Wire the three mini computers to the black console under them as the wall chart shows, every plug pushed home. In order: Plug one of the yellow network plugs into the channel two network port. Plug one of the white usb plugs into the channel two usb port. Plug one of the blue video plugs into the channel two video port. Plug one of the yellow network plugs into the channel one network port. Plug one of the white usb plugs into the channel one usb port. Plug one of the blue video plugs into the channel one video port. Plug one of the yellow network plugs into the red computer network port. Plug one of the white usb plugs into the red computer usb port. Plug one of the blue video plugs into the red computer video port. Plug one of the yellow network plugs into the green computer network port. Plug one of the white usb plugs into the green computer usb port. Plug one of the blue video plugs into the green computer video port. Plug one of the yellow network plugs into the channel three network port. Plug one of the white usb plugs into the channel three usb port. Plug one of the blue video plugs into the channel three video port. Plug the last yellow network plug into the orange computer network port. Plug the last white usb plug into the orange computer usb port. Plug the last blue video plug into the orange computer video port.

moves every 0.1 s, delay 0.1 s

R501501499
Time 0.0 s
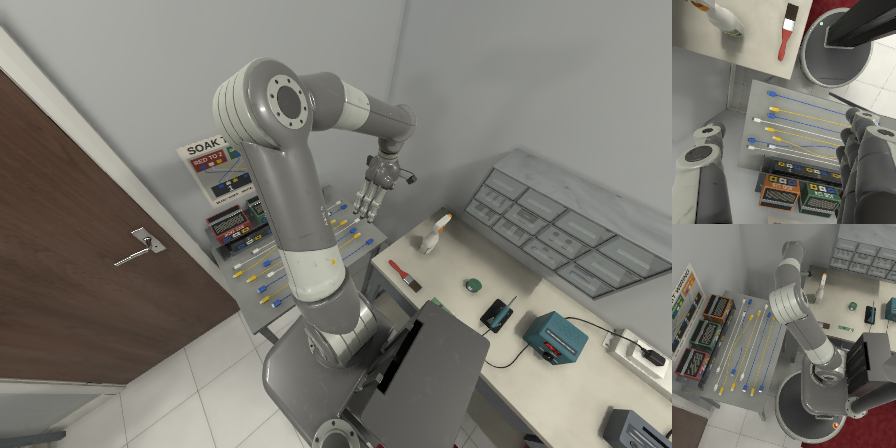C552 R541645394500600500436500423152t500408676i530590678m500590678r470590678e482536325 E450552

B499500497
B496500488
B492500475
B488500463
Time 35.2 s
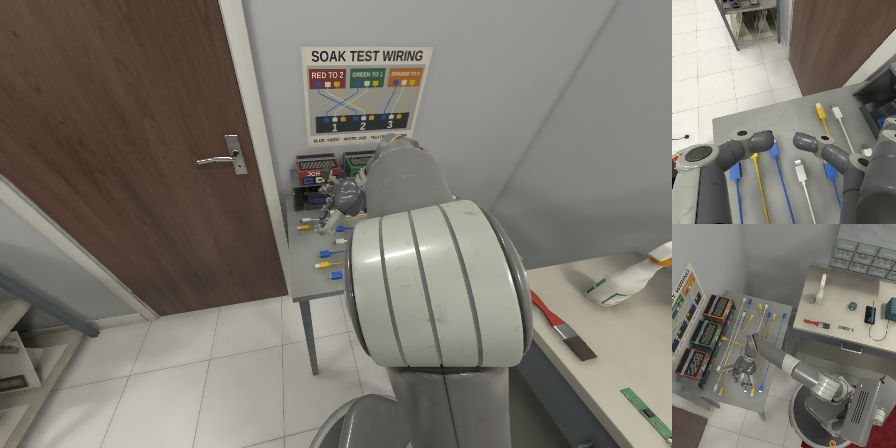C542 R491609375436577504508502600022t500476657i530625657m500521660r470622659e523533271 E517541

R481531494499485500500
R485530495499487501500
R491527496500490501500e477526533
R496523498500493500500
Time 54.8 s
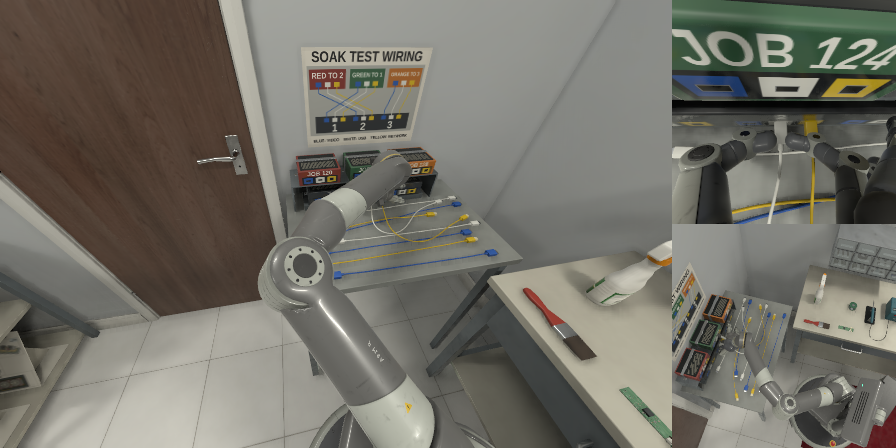C542 R537626433496577563599496512009t500479658i530627655m500512660r470624658e491573302 E517541

R501500500t500498500i500501498m500501500
R501500499t500497500i500502497m500503500
Rt500496500i500503497m500504500
R501500498t500495500i500503497m500510500
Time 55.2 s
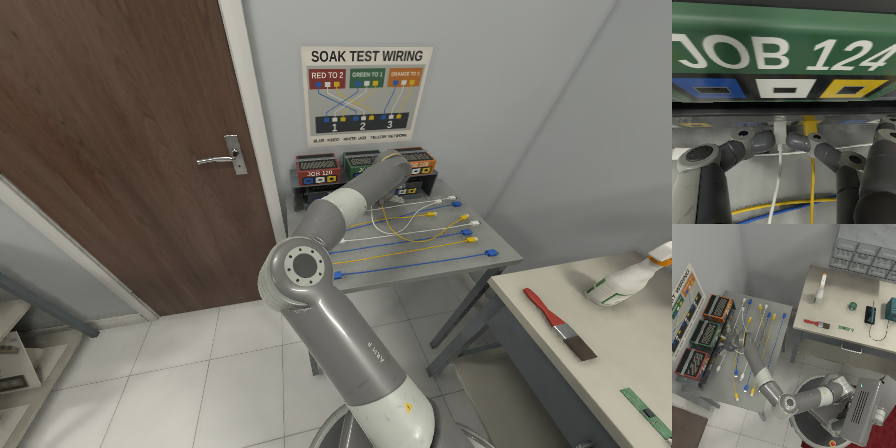C542 R537626432496577563599496511013t500477658i530623658m500513660r470623658e491573301 E517541

Rt500498500i500504496m500510500
Rt500502500m500510500r500501499
Ri500504496m500507501
Ri500503497
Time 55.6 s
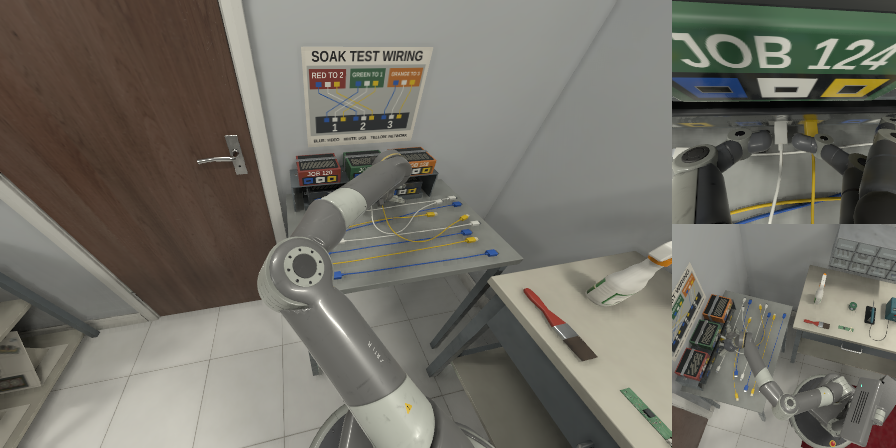C542 R537626432496577563599496511024t500474658i530623658m500521659r470624658e491573301 E517541

R501498498
R502495497t500501500r500502498
R502490494500498500500
R502485491500497500500m500498500e500503503
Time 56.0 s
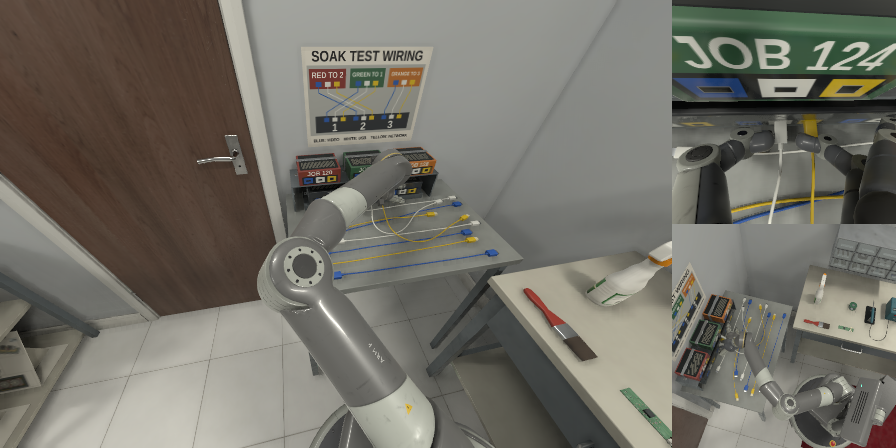C542 R537625432496577563599496511025t500476658i530623658m500525660r470623659e491572300 E517541

R502481485501494500500m500496500r500503497e502497500
R502480480500490500500
R502479475500486499500
R500479472500484499500
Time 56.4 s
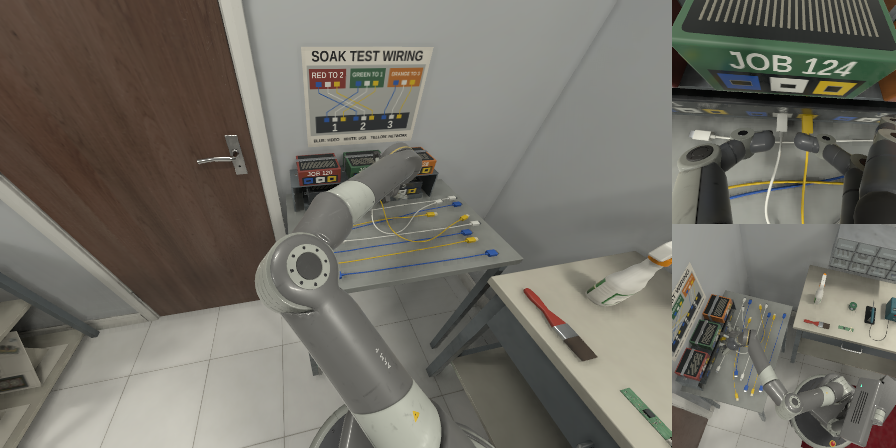C542 R538618426490577563598496521022t500477658i530623658m500522660r470622659e493565296 E517541

R497481471500484500500
R495482470500483500500
R493483470500483499500e512485491
R490484470500483499500e510488491
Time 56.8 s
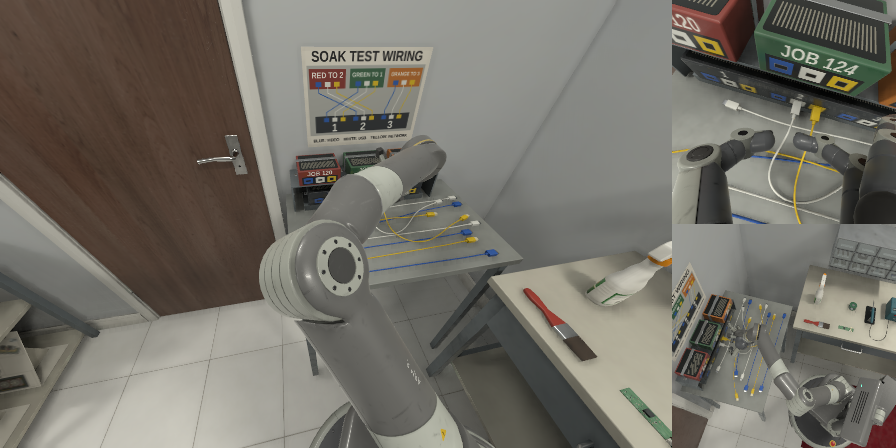C542 R536609414475577559590495544021t500477658i530623658m500521660r470622659e502550286 E517541

R487486470500483500500e511489491
R485487470500483500500
R483489471500483500500i500503497
R481490471499483500500
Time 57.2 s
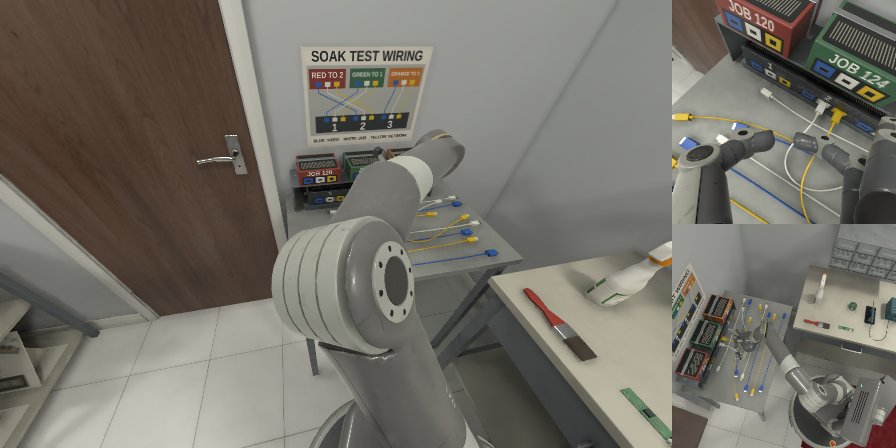C542 R530603401462576552575493566021t500477658i530623658m500521660r470622659e510540276 E517541

R480492471500482499500
R478493471500482499500
R477495472500483500500e502499500
R477499473500483500500e499501503
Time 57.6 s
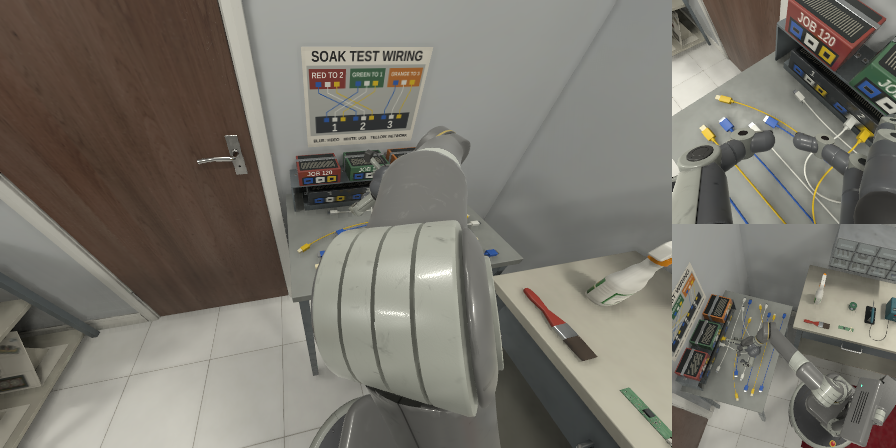C542 R521600389450577540555492583021t500477658i530623659m500521660r470622659e519533267 E517541

R478505474500483500500e499502507
R480510476501483500500
R483516481501483500500
R487523485500483500500
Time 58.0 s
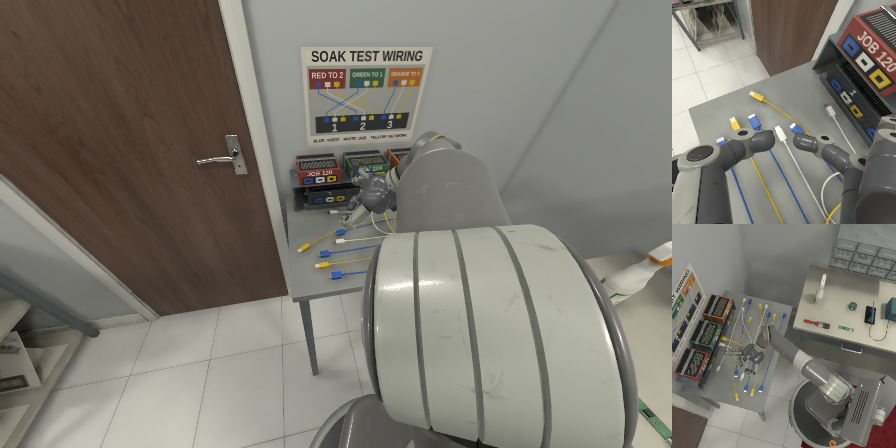C542 R511603378441576527532491594021t500477658i530623659m500521660r470622659e526530263 E517541

R492528490500483500500
R496531493501484500500
R499531496501485500500e477522543
R500528497500486500500e477523542
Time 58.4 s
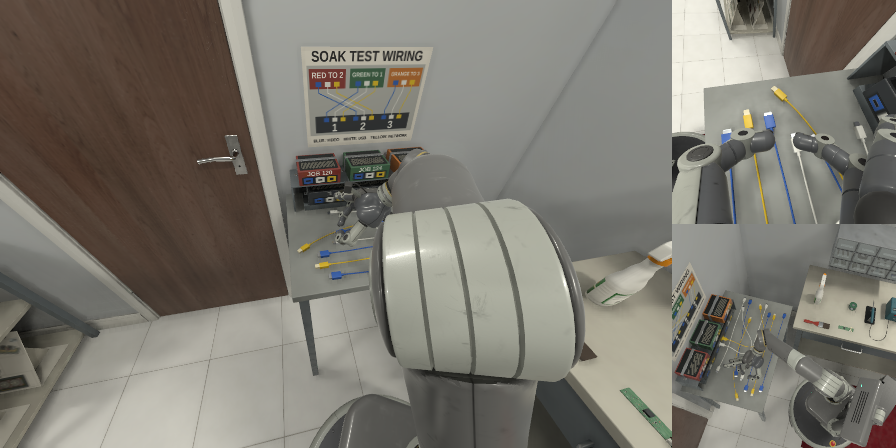C542 R506617374436576510503490599021t500477658i530623659m500521660r470622659e525534275 E517541

R500523498500489500500
R501517498501492500500
R502510499501495500500
R501505499500497500500
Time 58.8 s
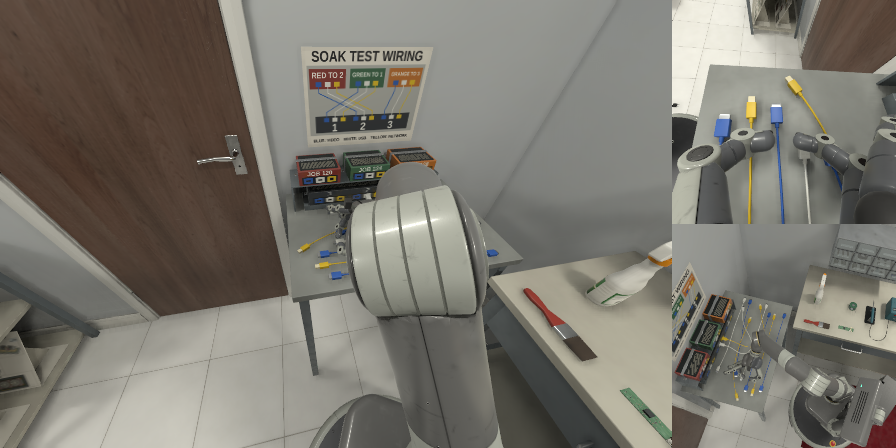C542 R506626373435576500488490599021t500477658i530623659m500521660r470622659e523537282 E517541

hold
hold
hold
R497503498t500495500m500504500
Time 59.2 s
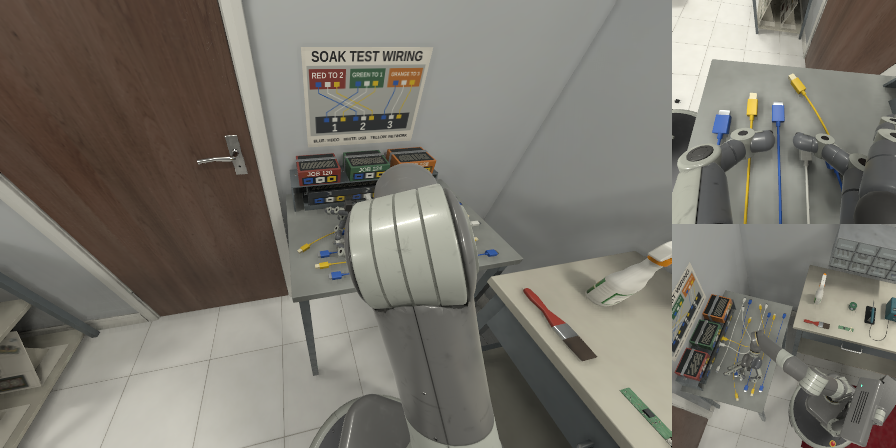C542 R506628373435576498485490598021t500477658i530623659m500521660r470622659e523538284 E517541

R493507496
R489512495t500496500
R488515495501499499500
R492513496m500501500
